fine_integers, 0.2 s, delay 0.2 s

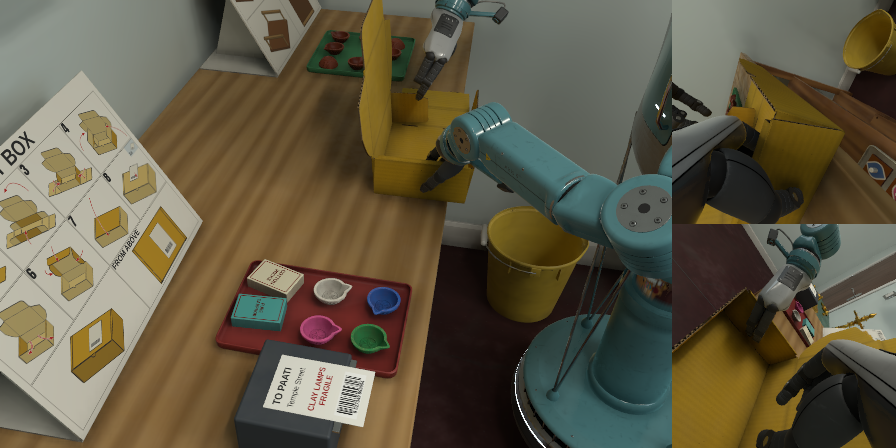R 525 -63 120, 29 3 -96, 12 99 7, 18, tips 15 24 124, 15 70 126, 6 43 73. L 492 118 34, 47 -1 -88, 3 100 0, 4, tips 16 -41 123, 21 -61 124, 4 -60 125. Base. Camera 443 1048 700, 17 -75 -64, -98 -22 0
52480,-6282,12002,1895,28404,678,1777,1489,2386,12386,1524,6982,12552,641,4343,7298,49201,11780,3419,342,26518,-115,437,1646,-4114,12251,2118,-6097,12359,448,-6005,12526,0,0,0

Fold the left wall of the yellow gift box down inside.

52957,3458,11784,3133,29991,1891,1778,1498,2390,12387,1519,6978,12518,638,4356,7380,49192,11791,3403,327,26515,-127,0,1798,-5202,11787,2077,-5569,12208,475,-5220,12203,1,12,-1
